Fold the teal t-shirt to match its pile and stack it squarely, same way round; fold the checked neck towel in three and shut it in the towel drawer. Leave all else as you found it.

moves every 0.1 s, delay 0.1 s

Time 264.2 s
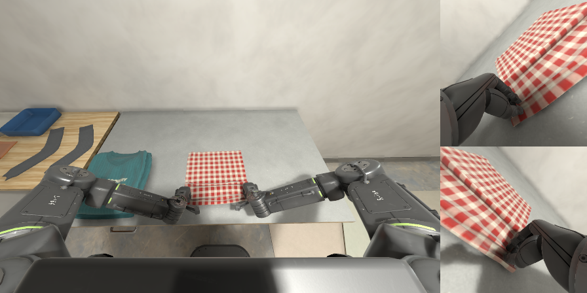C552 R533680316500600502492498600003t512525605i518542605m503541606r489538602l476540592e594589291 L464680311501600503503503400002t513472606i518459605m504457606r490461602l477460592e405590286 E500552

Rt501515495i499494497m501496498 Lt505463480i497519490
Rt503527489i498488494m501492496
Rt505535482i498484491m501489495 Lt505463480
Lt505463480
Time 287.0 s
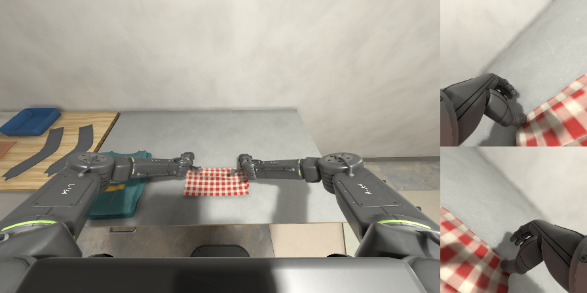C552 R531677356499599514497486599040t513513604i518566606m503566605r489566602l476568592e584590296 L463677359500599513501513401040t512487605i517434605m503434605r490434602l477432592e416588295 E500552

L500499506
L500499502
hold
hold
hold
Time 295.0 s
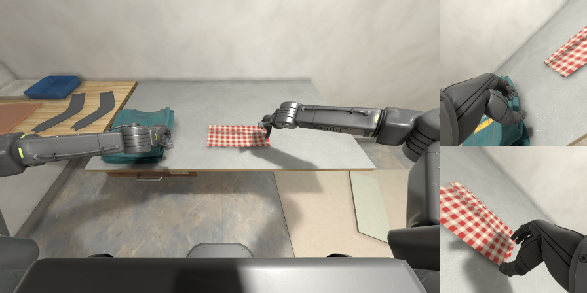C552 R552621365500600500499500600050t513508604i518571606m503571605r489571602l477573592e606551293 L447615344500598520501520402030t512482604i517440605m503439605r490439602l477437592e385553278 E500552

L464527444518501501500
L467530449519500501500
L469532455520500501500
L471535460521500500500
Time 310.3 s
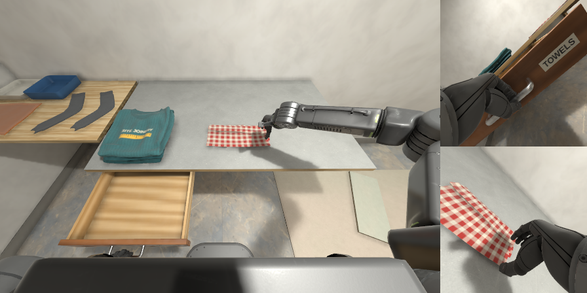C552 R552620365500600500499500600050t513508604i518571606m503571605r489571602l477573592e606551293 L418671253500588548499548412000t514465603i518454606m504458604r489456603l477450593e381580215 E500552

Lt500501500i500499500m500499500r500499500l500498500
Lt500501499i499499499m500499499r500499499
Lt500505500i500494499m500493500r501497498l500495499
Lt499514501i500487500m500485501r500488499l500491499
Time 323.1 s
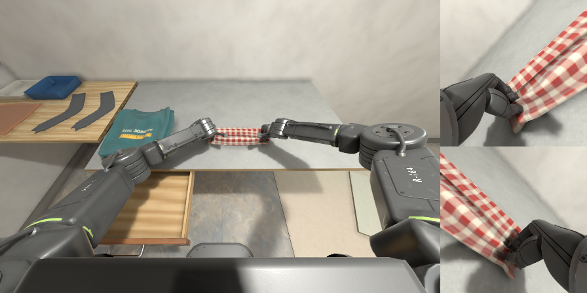C552 R558646379499600504496496600001t513526605i518540605m503540605r489540603l477540592e596566299 L492646379500600504498504400000t514471605i518457606m502459606r490462602l477460592e437590301 E500552

R499472500497500500500 L499471501498500500500
R499473501 L500472501498500500500
R499480500 L499480501
hold
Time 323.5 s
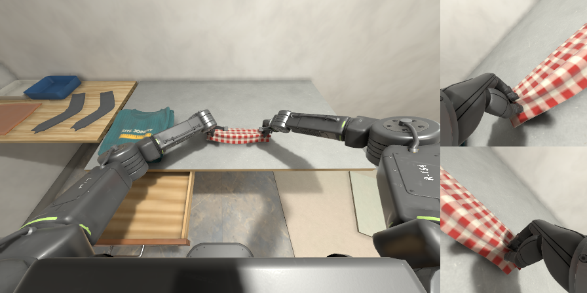C552 R558638379499600501496499600001t513527605i518540605m503540605r489540603l477540592e597561299 L492638380500600501498501400000t514471605i518457606m502460606r490462602l477460592e436587303 E500552

L500495499499500500500
R500498499 L500498499
hold
hold
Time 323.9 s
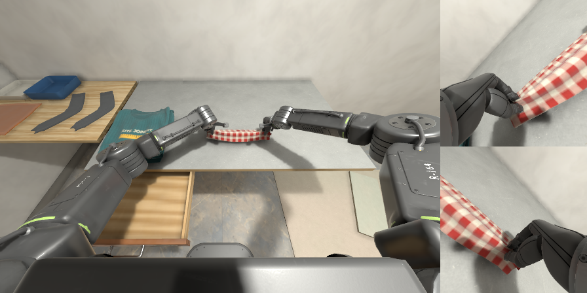C552 R558636379499600500496500600001t513527605i518540605m503540605r489540603l477540592e597559299 L492636380500600500498500400000t514471605i518457606m502460606r490462602l477460592e436586303 E500552

hold
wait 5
R499492500 L499493499
R499485501 L499485500
R499473502e501484500 L499473501
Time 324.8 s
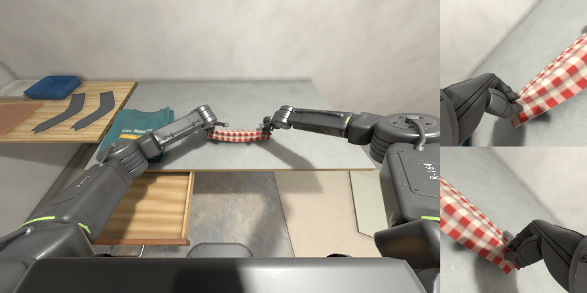C552 R558636379499600500496500600001t513527605i518540605m503540605r489540603l477540592e597559299 L492635380500600500498500400000t514471605i518457606m502460606r490462602l477460592e436585303 E500552

R499465502 L499465501
R500459501 L499459500
R499457500 L499457499
R499455497 L498455498e494478508
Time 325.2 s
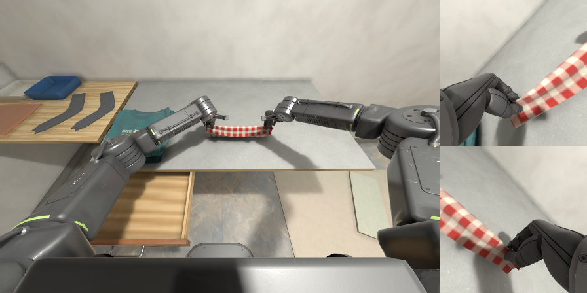C552 R558625381499600500496500600001t513527605i518540605m503540605r489540603l477540592e599554298 L492625380500600500498500400000t514471605i518457606m502460606r490462602l477460592e435582305 E500552

R498454495 L498455495e491471509
R496455492 L496455492e485464508
R494456488e505477494 L494456488e483460507
R493460484499500499500 L492460484e481462504
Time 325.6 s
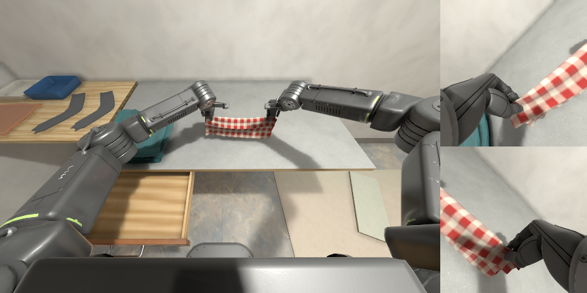C552 R558611379499600500496500600001t513527605i518540605m503540605r489540603l477540592e601548296 L491611379500600500498500400000t514471605i518457606m502460606r490462602l477460592e432574307 E500552

R491464480 L491464480e480465501
R489468475 L489468475e477465498
R487472471 L487472471e474465495
R487478471 L486478471e474467493
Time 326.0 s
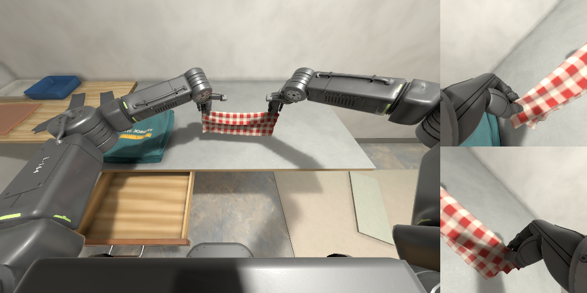C552 R555600373500600500496500600001t513527605i518540605m503540605r489540603l477540592e604541293 L489600373500600501498501400000t514471605i518457606m502460606r490462602l477460592e425562308 E500552

R489483474 L488484474e478471493
R492490482 L491491482
R495495490
hold
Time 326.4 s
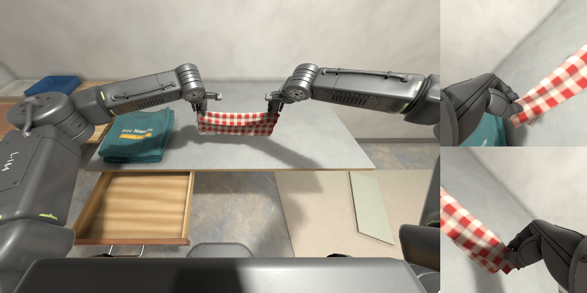C552 R552595366500600500496500600001t513527605i518540605m503540605r489540603l477540592e607538291 L486595366500600501498501400000t514471605i518457606m502460606r490462602l477460592e418552306 E500552

L499499498
hold
hold
hold
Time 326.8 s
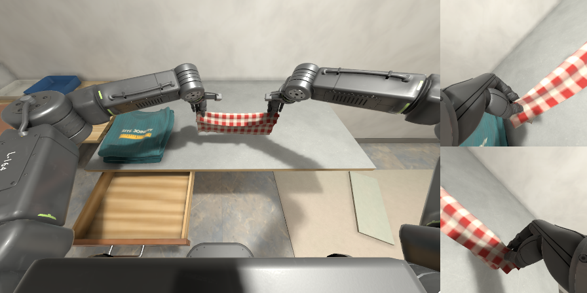C552 R551595366500600500496500600001t513527605i518540605m503540605r489540603l477540592e607537290 L485594365500600500498500400000t514471605i518457606m502460606r490462602l477460592e417552305 E500552

hold
hold
hold
hold
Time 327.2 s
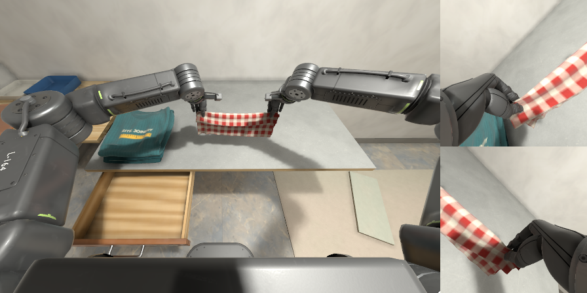C552 R551595366500600500496500600001t513527605i518540605m503540605r489540603l477540592e607537290 L485594365500600500498500400000t514471605i518457606m502460606r490462602l477460592e417552305 E500552

hold
hold
hold
hold
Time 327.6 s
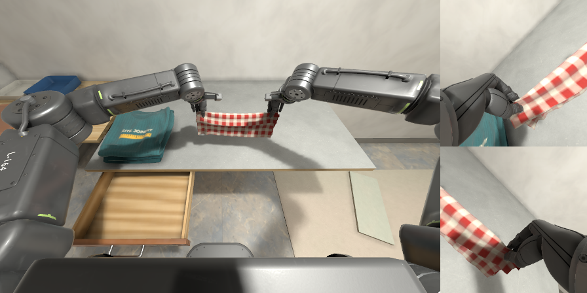C552 R551595366500600500496500600001t513527605i518540605m503540605r489540603l477540592e607537290 L485594365500600500498500400000t514471605i518457606m502460606r490462602l477460592e417552305 E500552

hold
hold
hold
hold
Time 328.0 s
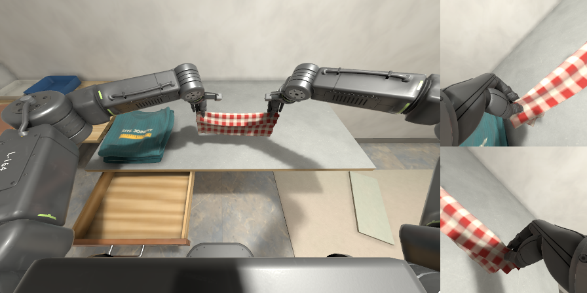C552 R551595366500600500496500600001t513527605i518540605m503540605r489540603l477540592e607537290 L485594365500600500498500400000t514471605i518457606m502460606r490462602l477460592e417552305 E500552

hold
R496498494 L495498494e496494498
R491496488 L490496488e490487495
R483494479 L483494479499500500500e482478490
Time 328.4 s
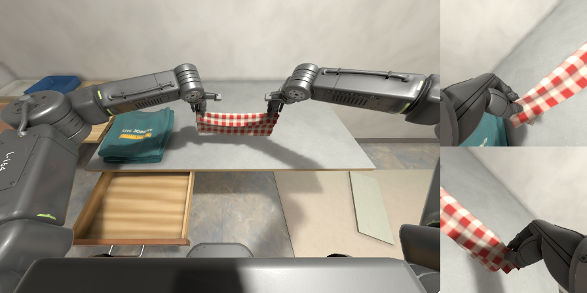C552 R551595365500600500496500600001t513527605i518540605m503540605r489540603l477540592e607537290 L485595365500600500498500400000t514471605i518457606m502460606r490462602l477460592e417552305 E500552

R477493472499500500500 L477493472e476472485
R473492467498500500500 L474492468e474467481
R472491466 L472491466498499500500e473466478
R472491465498500500500 L472491465e474467476
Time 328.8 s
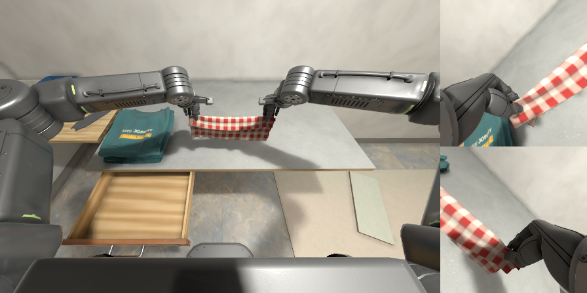C552 R544593357500600499497501600001t513527605i518540605m503540605r489540603l477540592e607536290 L478593357500600500498500400000t514471605i518457606m502460606r490462602l477460592e410544301 E500552

R473491466498500500500 L472492466497500500500e474474475
R476493470 L476493470
R481494476 L481494476
R488496485 L488496485
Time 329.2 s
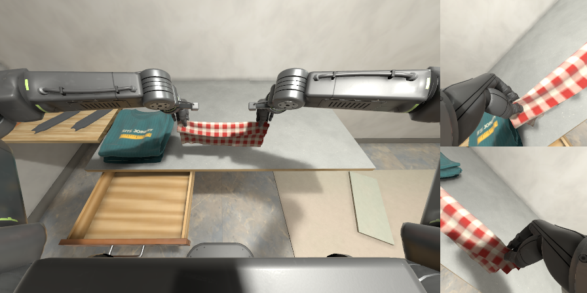C552 R537590348500600497497503600001t513527605i518540605m503540605r489540603l477540592e605533291 L471591348500600498498498400000t514471605i518457606m502460606r490462602l477460592e401535294 E500552

hold
hold
hold
hold
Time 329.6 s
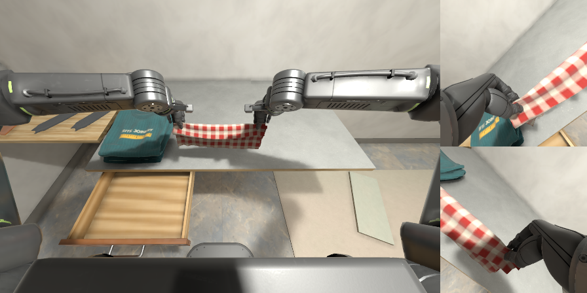C552 R534590345500600497497503600001t513527605i518540605m503540605r489540603l477540592e604532292 L468590345500600497498497400000t514471605i518457606m502460606r490462602l477460592e398534291 E500552

hold
hold
hold
B496504500
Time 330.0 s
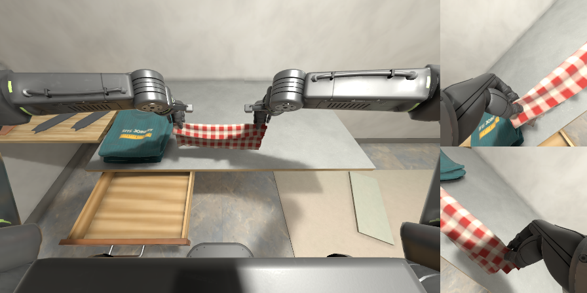C552 R534590345500600497496503600001t513527605i518540605m503540605r489540603l477540592e604532292 L468590345500600497498497400000t514471605i518457606m502460606r490462602l477460592e398534291 E500552

B486513500
R499499497500500500500 B474524500
L495497494 B464533500
B459537501
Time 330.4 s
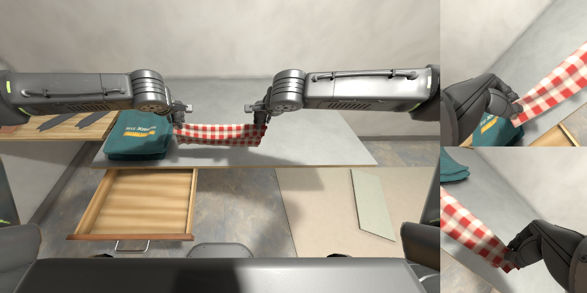C552 R533590343499600496496504600001t513527605i518540605m503540605r489540603l477540592e604532291 L467590343499600496498496400000t514470605i518457606m502460606r490462602l477460592e398534290 E500552

B460536501
B466531500
B476522500
B489511500
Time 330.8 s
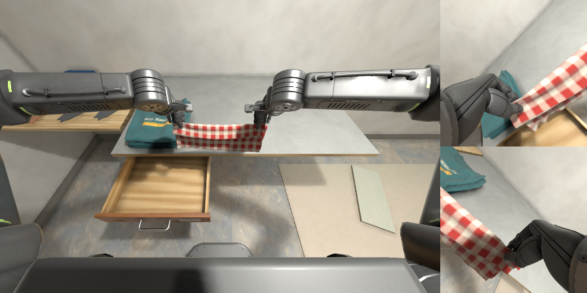C552 R535589345500600497497503600001t513527605i518540605m503540605r489540603l477540592e605532293 L468589345500600497498497400000t514470605i518457606m502460606r490462602l477460592e400535292 E500552

R504501503 B498507500
B500514500
L500500500 B498527500
B497539500
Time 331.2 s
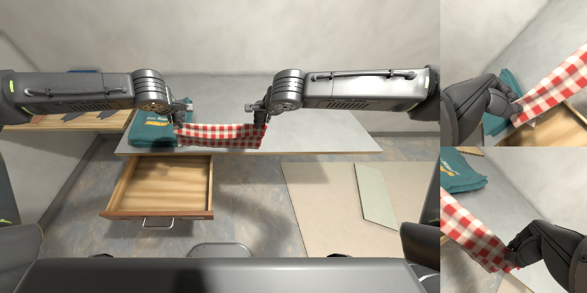C552 R533590345499600496496504600001t513527605i518540605m503540605r489540603l477540592e602532291 L467590345499600496498496400000t514470605i518457606m502460606r490462602l477460592e397534290 E500552

B496549500
B496557500
B495562500
B495565499
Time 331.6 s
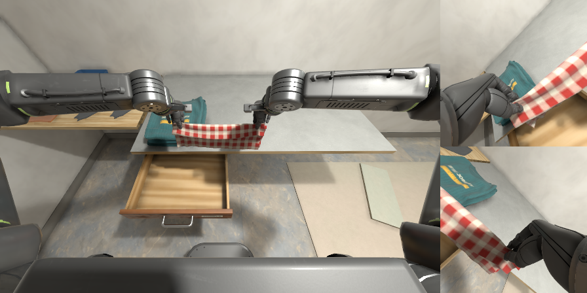C552 R534589345500600497496503600001t513527605i518540605m503540605r489540603l477540592e603532292 L467589345500600497498497400000t514470605i518457606m502460606r490462602l477460592e398535291 E500552

B495565499
B496562500
R499499498 B496557500
B497551500
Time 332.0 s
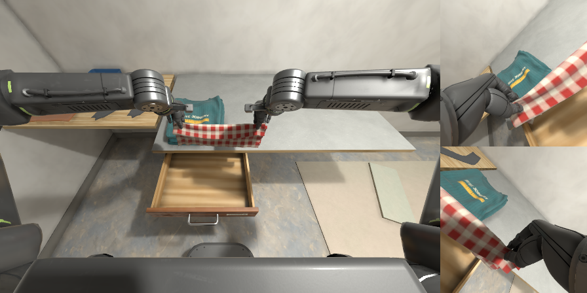C552 R534589345500600497497503600001t513527605i518540605m503540605r489540603l477540592e608532292 L468590344500600497498497400000t514470605i518457606m502460606r490462602l477460592e402534291 E500552

B497542500
B498531500
B498518500
hold
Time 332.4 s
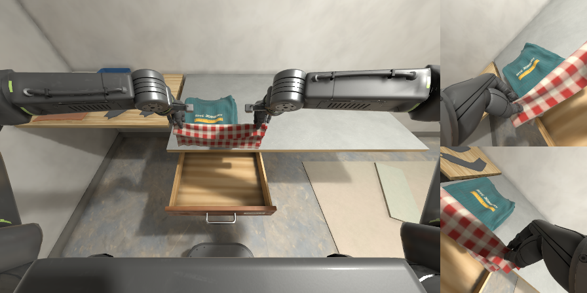C552 R535590345500600496497504600001t513527605i518540605m503540605r489540603l477540592e607532292 L469590345500600497498497400000t514470605i518457606m502460606r490462602l477460592e401534291 E500552

hold
hold
hold
hold
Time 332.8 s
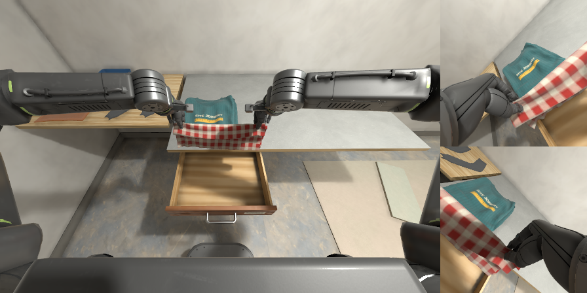C552 R534590345500600496497504600001t513527605i518540605m503540605r489540603l477540592e603532291 L468590345500600497498497400000t514470605i518457606m502460606r490462602l477460592e398534291 E500552

hold
hold
hold
hold
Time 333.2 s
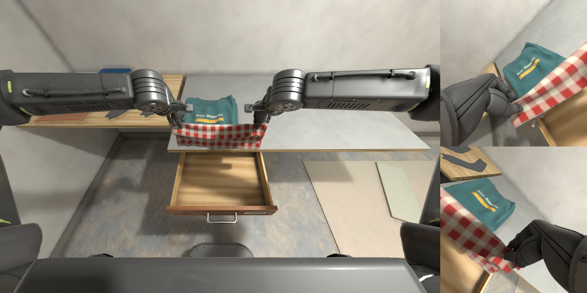C552 R534590345500600496496504600001t513527605i518540605m503540605r489540603l477540592e604532292 L468590344500600497498497400000t514470605i518457606m502460606r490462602l477460592e399534291 E500552

hold
hold
hold
hold
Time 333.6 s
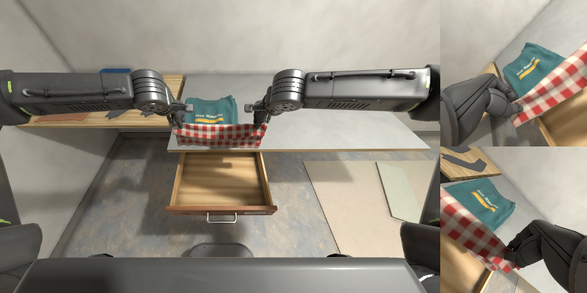C552 R534590345500600496496504600001t513527605i518540605m503540605r489540603l477540592e604532292 L468590344500600497498497400000t514470605i518457606m502460606r490462602l477460592e398534290 E500552

hold
hold
hold
hold
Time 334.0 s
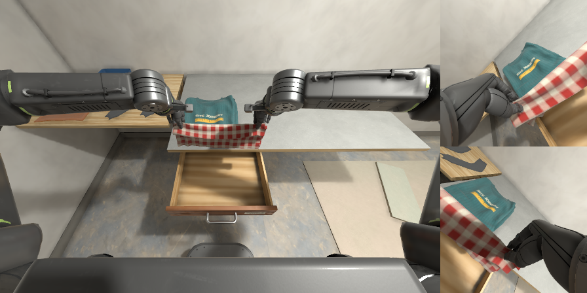C552 R534590345500600496496504600001t513527605i518540605m503540605r489540603l477540592e604532292 L468590344500600497498497400000t514470605i518457606m502460606r490462602l477460592e398534291 E500552

R500500499 L500500499
R500504499 L500504499
R501510499 L501510499
R502518500 L502518500
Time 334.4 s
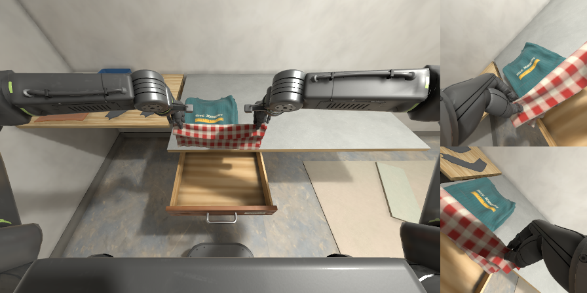C552 R534590345500600496497504600001t513527605i518540605m503540605r489540603l477540592e604532292 L468590345500600497498497400000t514470605i518457606m502460606r490462602l477460592e398535291 E500552

R503525500501500500500 L503524501501500500500
R503529501 L503529501
R503531500 L503531502
R503531500501500500500 L503532501501500500500
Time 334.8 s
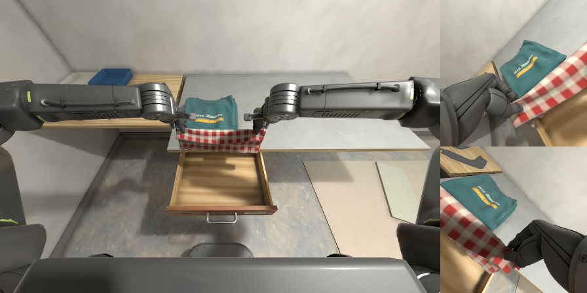C552 R535598345500600497497503600001t513527605i518540605m503540605r489540603l477540592e604536293 L469598345500600497498497400000t514470605i518457606m502460606r490462602l477460592e399538292 E500552

R503531500e498515505 L503532501e507514508
R503532501502500500500e497513505 L502531501501500500500
R502532501e497514505 L502532501501500500500
R502532501 L502532501
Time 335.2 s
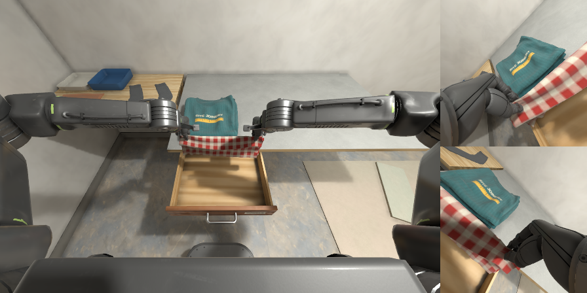C552 R536607346500600498497502600001t513527605i518540605m503540605r489540603l477540592e604541294 L469607346500600498498498400000t514470605i518457606m502460606r490462602l477460592e401543295 E500552

R502532500501500500500 L502532501502500500500
R502532501 L502532501
R502532501 L502531501
R502531503501500500500 L501531502
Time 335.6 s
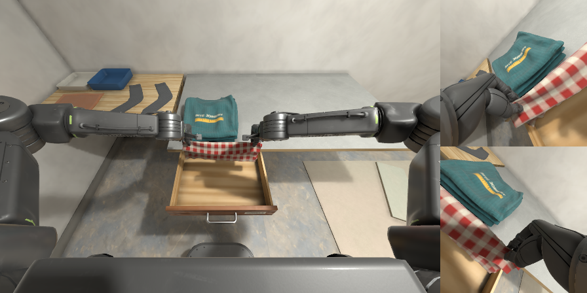C552 R536618346500600499497501600001t513527605i518540605m503540605r489540603l477540592e603546295 L470618347500600499498499400000t514470605i518457606m502460606r490462602l477460592e402548296 E500552

R501530505 L501530505e508515506
R501529510e491515506 L500529509e511515507
R500528514e488514509 L500528514e513515508
R500527515e487514509 L499528516e512516507
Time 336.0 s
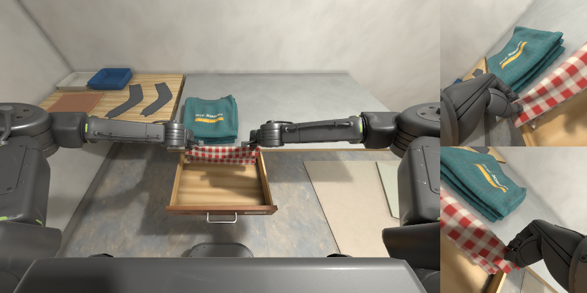C552 R537628349500600499496501600001t513527605i518540605m503540605r489540603l477540592e601552297 L470627349500600499498499400000t514470605i518457606m502460606r490462602l477460592e405553298 E500552

R500527513e488515508 L500527514e511515506
R500526505 L500526505e508515504
R500525495 L500525495
R500524485 L500524485
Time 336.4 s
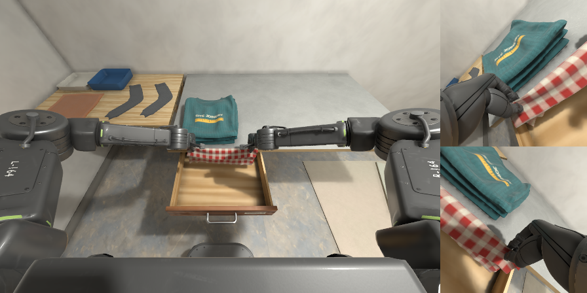C552 R537637352500600499496501600001t513527605i518540605m503540605r489540603l477540592e598556299 L470637353500600499498499400000t514470605i518457606m502460606r490462602l477460592e408558300 E500552

R500524478 L500524478
R500523475 L499523475
R500522474 L499522475
R500521474e502514496 L500521474
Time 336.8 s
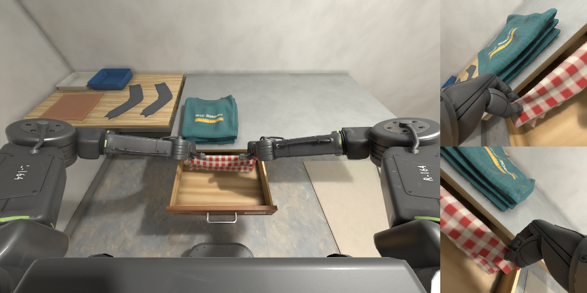C552 R537644347500600500497500600001t513527605i518540605m503540605r489540603l477540592e598561298 L470644347500600500498500400000t514470605i518457606m502460606r490462602l477460592e408563299 E500552

R500520474e501514496 L500520474
R500519474e501513496 L500519473
R500519473e502514495 L500519473
R500519473e501515495 L500519473
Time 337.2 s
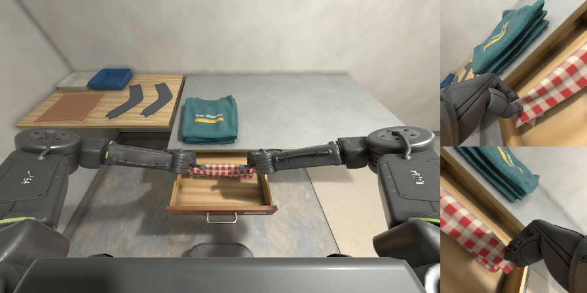C552 R537650340500600500496500600001t513527605i518540605m503540605r489540603l477540592e599566297 L470650340500600500498500400000t514470605i518457606m502460606r490462602l477460592e407568297 E500552

R500520473e501515495 L500520473
R499519473 L499520474
R500519474 L500519474
R500519473 L500519473e500514495
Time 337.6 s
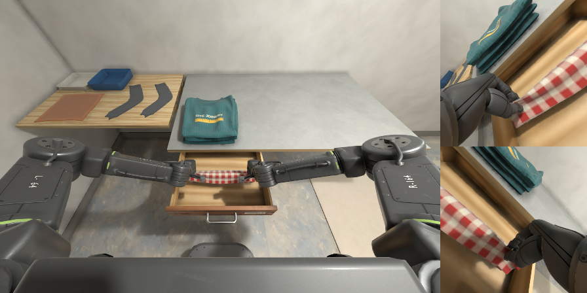C552 R537657331500600500496500600001t513527605i518540605m503540605r489540603l477540592e600571295 L470657331500600500498500400000t514470605i518457606m502460606r490462602l477460592e406573296 E500552

R500518473 L500518473e501513496
R500517472499500500500 L500517472499500500500
R500516473498500500500 L500516472498500500500
R500514476497500500500 L500513476497500500500
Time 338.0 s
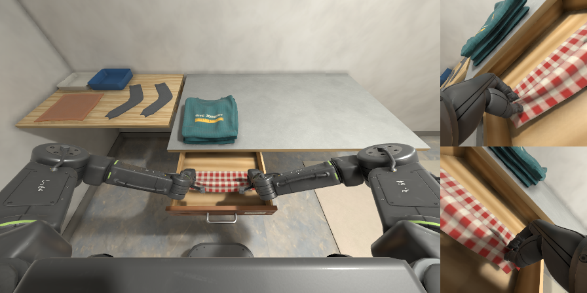C552 R537663322500600499496501600001t513527605i518540605m503540605r489540603l477540592e600576293 L470663323500600499498499400000t514470605i518457606m502460606r490462602l477460592e406577294 E500552

R500510480e498507498 L499511481497500500500
R499506487498500500500 L499506488
R499503493 L500503493
R500501497
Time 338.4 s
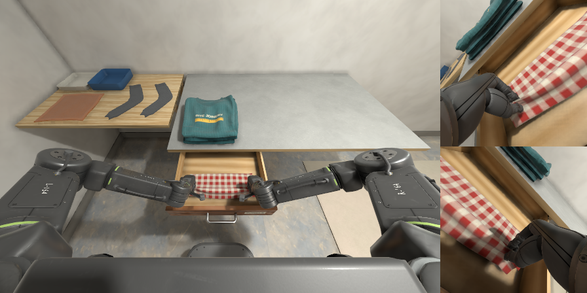C552 R536666317500600497497503600001t513527605i518540605m503540605r489540603l477540592e600579292 L470666317500600497498497400000t514470605i518457606m502460606r490462602l477460592e406580293 E500552

L500500498
hold
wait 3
R500501498 L500501498
R500503495499500500500 L500503495499500500500
